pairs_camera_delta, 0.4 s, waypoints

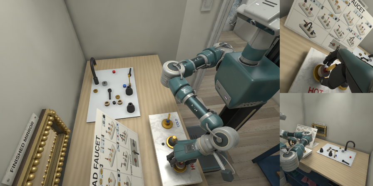R 164 288 588, 0 69 72, -100 -2 2, 38, tips 13 19 124, 23 72 125, 6 72 125, -10 43 56, -22 42 51. Base. Camera 717, -2 -67 -74

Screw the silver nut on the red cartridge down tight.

position x=+0 y=+1 z=+0 rotation rx=+0.2 ry=-5.1 rz=-5.5 grip=+2 thumb thumb_x=+2 thumb_y=+0 thumb_z=+0 index index_x=+0 index_y=+1 index_z=+0 middle middle_x=+0 middle_y=+2 middle_z=+0 ring ring_x=+0 ring_y=-3 ring_z=+5 little little_x=+1 little_y=-2 little_z=+5 | base forward=+0 left=+0 turn_left=+0.0
